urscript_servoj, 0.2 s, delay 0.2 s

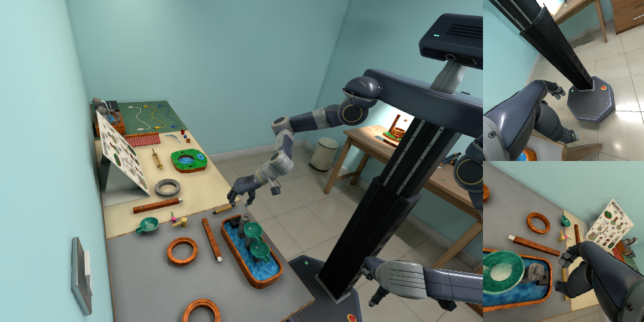R joints 56 55 -99 99 16 -81 75, 499 -242 152, -3 -7 -100, 90 -43 0, 32, tips 15 24 124, 23 71 126, 6 71 126, -10 40 67, -22 39 60. L joints 66 57 -101 97 91 -100 -110, 294 213 151, -2 0 -100, 85 52 -1, 80, tips 15 1 124, 24 -94 126, 7 -94 126, -10 -40 66, -21 -39 59. Torso joints 690. Base. Camera 904 294 789, -48 -69 -55, -86 49 14
servoj([0.9745, 0.9514, -1.7337, 1.7365, 0.2866, -1.4183, 1.3096]) # right
rq_move(169) # right
set_thumb([0.015, 0.024, 0.124]) # right
set_index([0.023, 0.071, 0.126]) # right
set_middle([0.006, 0.071, 0.126]) # right
set_ring([-0.010, 0.040, 0.067]) # right
set_little([-0.022, 0.039, 0.060]) # right
servoj([1.1453, 1.0010, -1.7546, 1.6974, 1.5876, -1.7422, -1.9284]) # left
rq_move(42) # left
set_thumb([0.015, 0.001, 0.124]) # left
set_index([0.024, -0.094, 0.126]) # left
set_middle([0.007, -0.094, 0.126]) # left
set_ring([-0.010, -0.040, 0.066]) # left
set_little([-0.021, -0.039, 0.059]) # left
set_torso([0.690])
set_base([0.000, 0.000, 0.0000])

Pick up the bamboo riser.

servoj([0.9450, 0.9008, -1.6672, 1.6442, 0.2453, -1.5605, 1.4688]) # right
set_thumb([0.015, 0.023, 0.124]) # right
set_index([0.023, 0.070, 0.126]) # right
set_middle([0.006, 0.070, 0.126]) # right
set_little([-0.021, 0.039, 0.059]) # right
servoj([1.1454, 0.9992, -1.7566, 1.6951, 1.5855, -1.7405, -1.9304]) # left
set_index([0.024, -0.093, 0.126]) # left
set_torso([0.691])
set_base([0.000, 0.000, -0.0001])
